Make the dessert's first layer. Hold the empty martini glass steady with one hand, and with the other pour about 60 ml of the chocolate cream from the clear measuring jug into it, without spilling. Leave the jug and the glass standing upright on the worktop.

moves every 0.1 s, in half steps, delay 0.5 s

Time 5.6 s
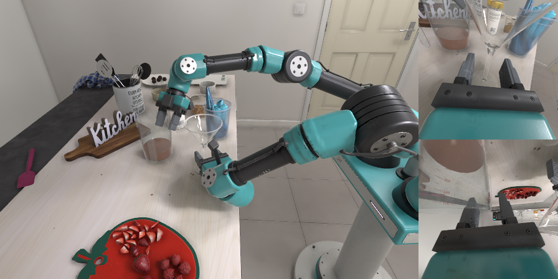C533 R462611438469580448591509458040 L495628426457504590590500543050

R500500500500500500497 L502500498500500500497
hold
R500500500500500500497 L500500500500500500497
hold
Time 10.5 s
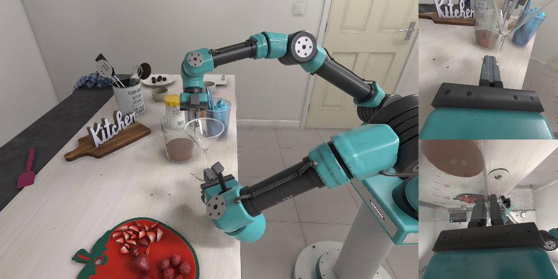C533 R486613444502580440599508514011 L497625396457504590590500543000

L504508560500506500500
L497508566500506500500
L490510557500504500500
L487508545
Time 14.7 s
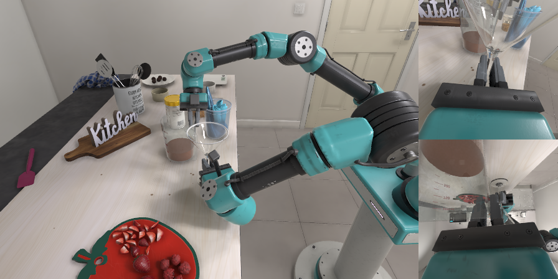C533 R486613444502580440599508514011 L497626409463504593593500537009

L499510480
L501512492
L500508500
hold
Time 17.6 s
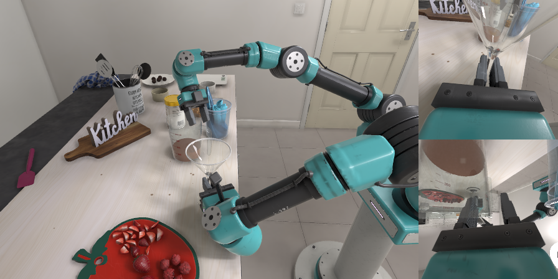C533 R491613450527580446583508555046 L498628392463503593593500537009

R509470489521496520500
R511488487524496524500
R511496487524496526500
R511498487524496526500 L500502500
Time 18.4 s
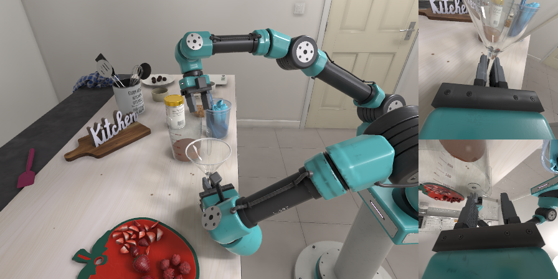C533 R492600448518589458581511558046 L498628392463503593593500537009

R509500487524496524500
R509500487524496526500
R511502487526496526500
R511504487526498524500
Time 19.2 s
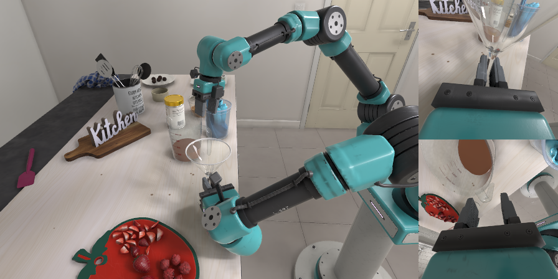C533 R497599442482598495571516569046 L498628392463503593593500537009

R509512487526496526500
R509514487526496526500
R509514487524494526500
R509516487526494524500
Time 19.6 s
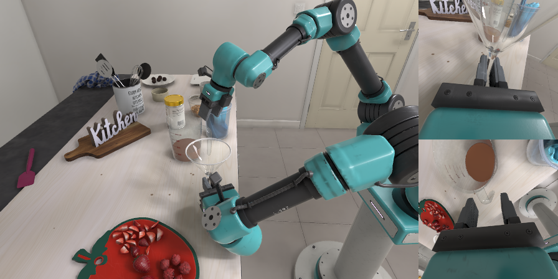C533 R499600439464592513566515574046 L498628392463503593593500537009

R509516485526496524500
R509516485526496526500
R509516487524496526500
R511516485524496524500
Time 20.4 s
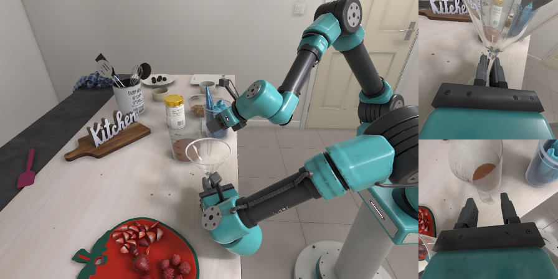C533 R504607432430559541555507583046 L498628392463503593593500537009

R502506494509500509500
hold
R500502498502500502500
hold
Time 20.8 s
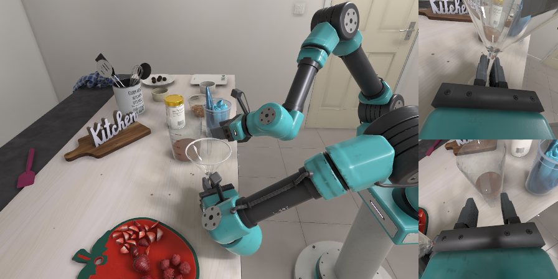C533 R506609429421541547552503585046 L498628392463503593593500537009

hold
hold
R489502507500496500508
R477506516500494500500
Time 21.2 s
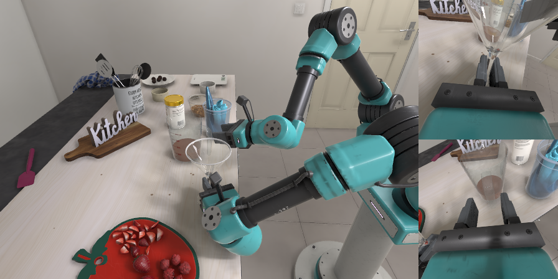C533 R507611428419531549551500586046 L498628392463503593593500537009

R464510523500494500500
R456514525500496500500
R456514525
R467512518500498500500
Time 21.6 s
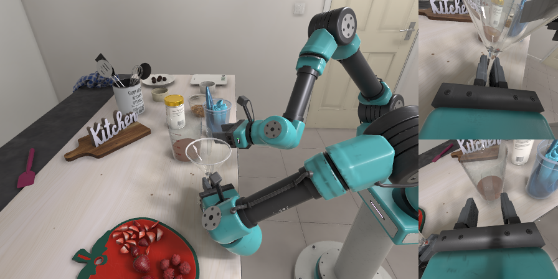C533 R507611428418531549551500586046 L498628392463503593593500537009

R475510512
R479508511
hold
R498502502
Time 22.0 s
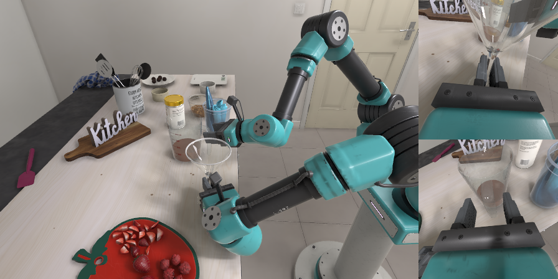C533 R498613433417531546548500588054 L498628392463503593593500537009

R500500500
hold
R500500500500500500494
hold
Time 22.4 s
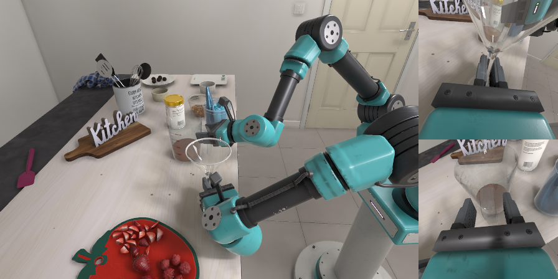C533 R493615436416531545547500588054 L498628392463503593593500537009

hold
R500500500500500500494
hold
R500500500500500500494
hold
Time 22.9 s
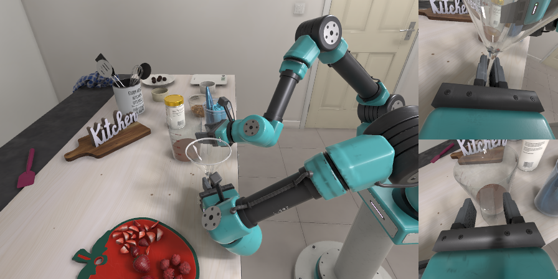C533 R493615436416531545547500588053 L498628392463503593593500537009

R500500500500500500494
hold
R500500500500500500494
hold
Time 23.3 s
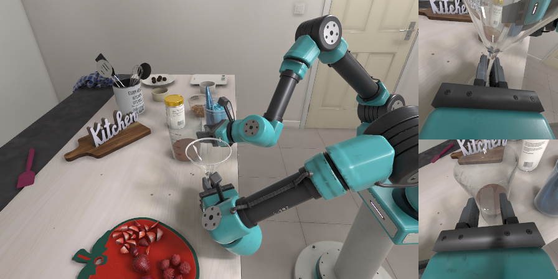C533 R493615436416531545547500588042 L498628392463503593593500537009

R500500500500500500494
hold
hold
hold
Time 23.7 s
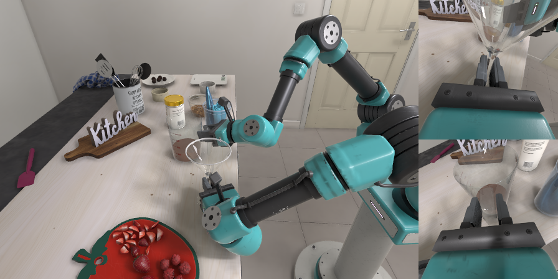C533 R493615436416531545547500588030 L498628392463503593593500537009

R496496502498500496494
R494492504496500494500
R490490505495500490500
R485488507493500487500
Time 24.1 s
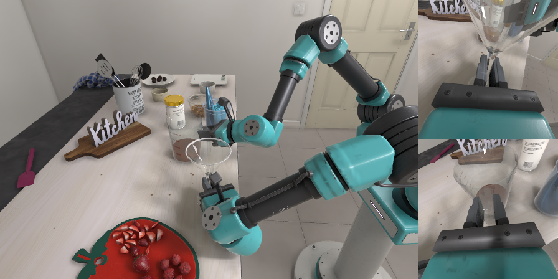C533 R493615436416531545547500588023 L498628392463503593593500537009

R481484511491500481500
R475480514488500477500
R469478518484500473500
R465478520484500471500
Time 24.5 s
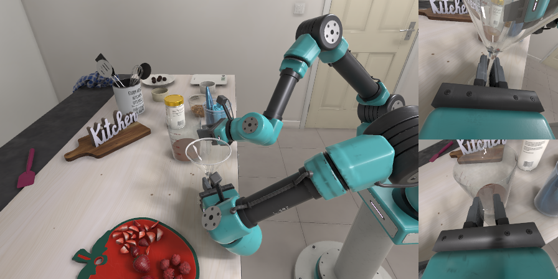C533 R492614436417534545547500588022 L498628392463503593593500537009

R461476519484500471500
R461470519484500471500
R471448514486498477500
R481422511489498483500
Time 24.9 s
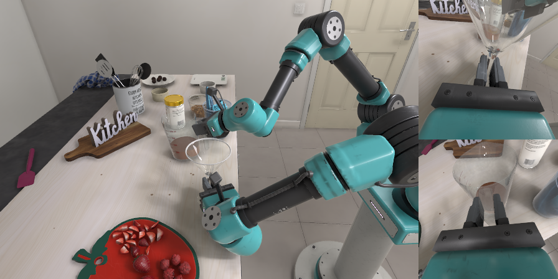C533 R488610438423548542548500588023 L498628392463503593593500537009

R494414506493500489500
R502428502498500496500
R502444500500500498500
R502460500
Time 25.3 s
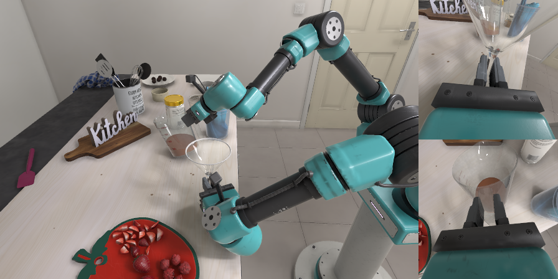C533 R479604443440572533548500588023 L498628392463503593593500537009

R502478498
R500490500500500502500
hold
hold
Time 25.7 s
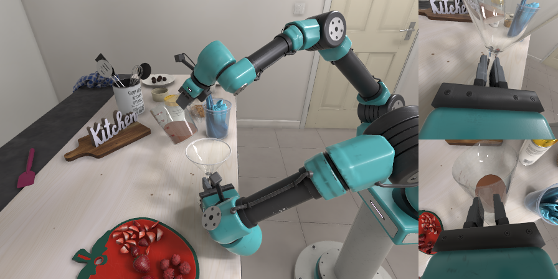C533 R478589444445579529547500588022 L498628392463503593593500537009

R508496497500496500500
R517494491500490500500
R527490484500486500500
R536490478502482498500
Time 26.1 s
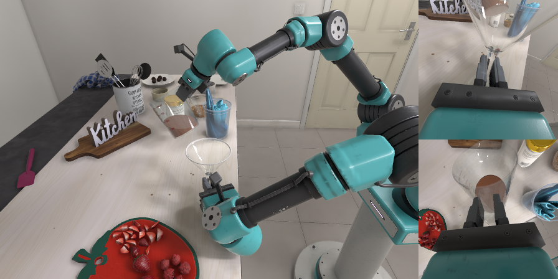C533 R478584444446579529547500588022 L498628392463503593593500537009

R544486473502474498500
R552486470500470498500
R559482466500468496500
R559482464500466496500
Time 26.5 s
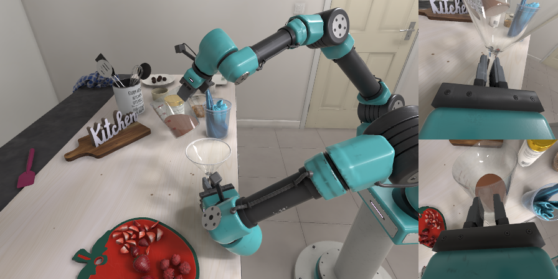C533 R480583444445579527544500590022 L498628392463503593593500537009

R559482464500466498500
R561482466500466498500
R561482464502464496500
R559484464502466496500
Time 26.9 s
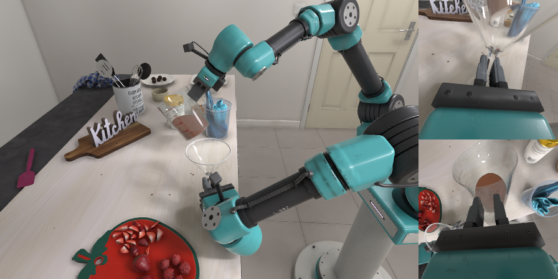C533 R489581438443580517527499596022 L498628392463503593593500537009

R559484466500466498500
R561482466500466498500
R561482466500466496500
R561482464500466496500
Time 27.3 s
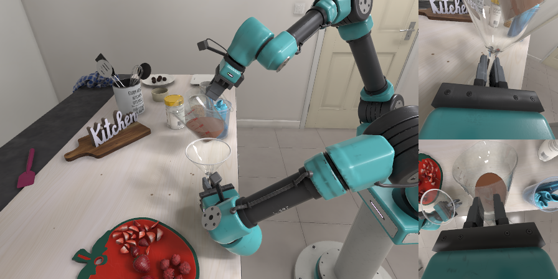C533 R503578430443582501501499600022 L498628392463503593593500537009

R561482464500466498500
R559480462500466496500
R535480464505474488500
R509478465511482483500
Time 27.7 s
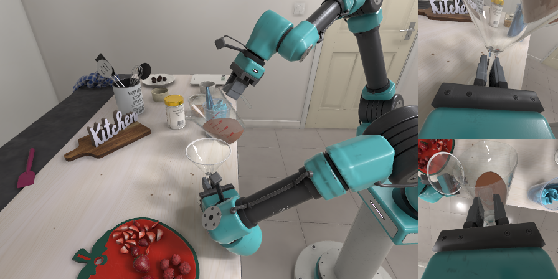C533 R516575422447584487474499597022 L498628392463503593593500537009

R488482471513490481500
R477484478511498485500
R479488484507502488500
R485492489505500492500
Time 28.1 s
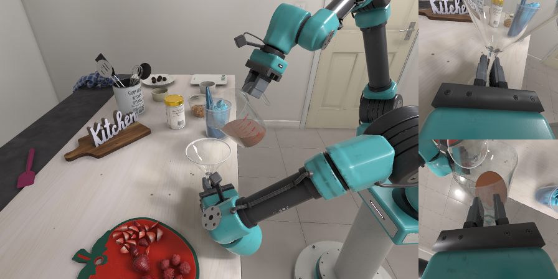C533 R529571414455586474450500587022 L498628392463503593593500537009

R492494497502500496500
R496498500
hold
R500498500
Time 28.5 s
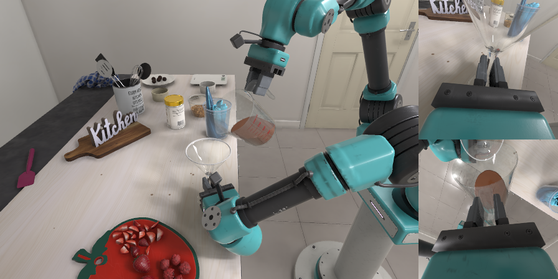C533 R528567408471593480443500582022 L498628392463503593593500537009

hold
hold
hold
hold
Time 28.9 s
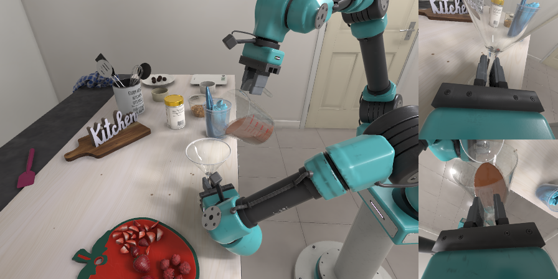C533 R527566407473595481443500582022 L498628392463503593593500537009

hold
hold
hold
hold
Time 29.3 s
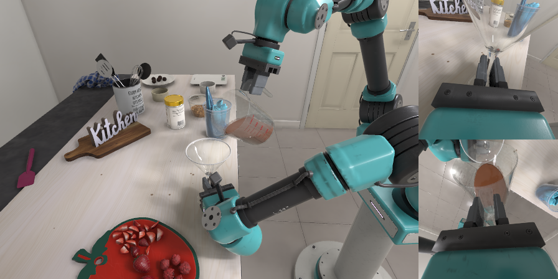C533 R527566407473595481443500582022 L498628392463503593593500537009

hold
hold
hold
hold
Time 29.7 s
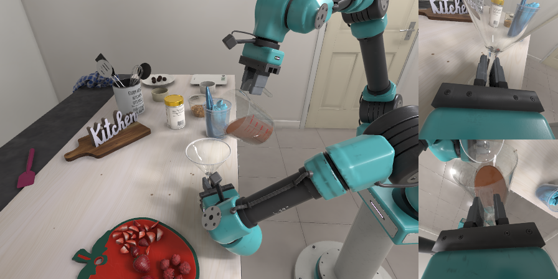C533 R527566407473595481443500582022 L498628392463503593593500537009

hold
hold
R496496498502500496500
R492494493505500492500
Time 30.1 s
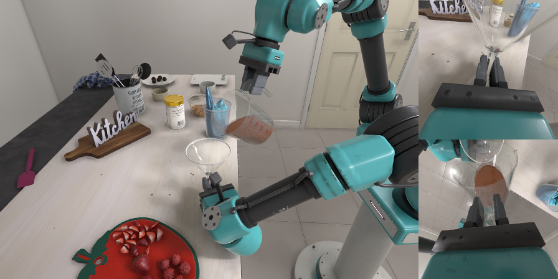C533 R527566407473595481443500582022 L498628392463503593593500537009

R487492489507500490500
R483490489509500489500
R483490489511500487500
R485490489509500487500
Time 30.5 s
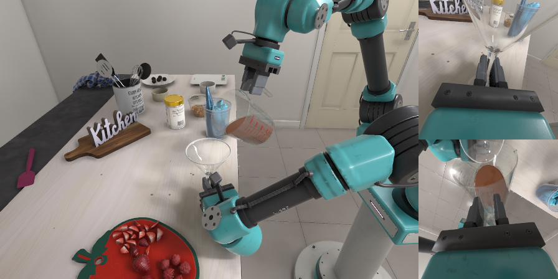C533 R527566407473595481443500582022 L498628392463503593593500537009

R489492491507500490500
R492494495504500494500
R496494498502500496500
R498496498502500496500
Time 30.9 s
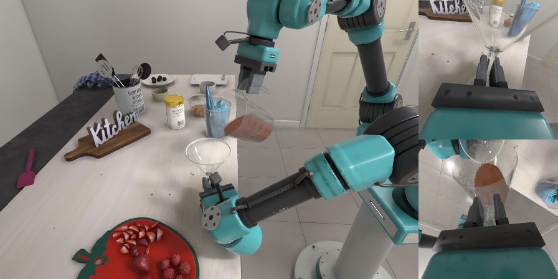C533 R524565405481597487443500582022 L498628392463503593593500537009

hold
R500498498
hold
hold
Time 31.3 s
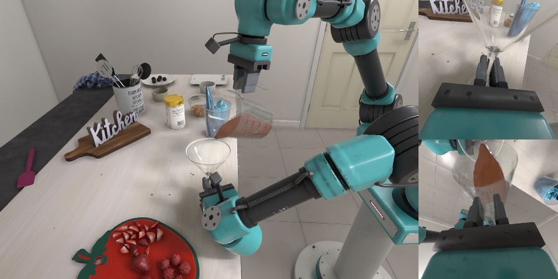C533 R521563403489599492443500582022 L498628392463503593593500537009

hold
hold
hold
R498496500502500498500
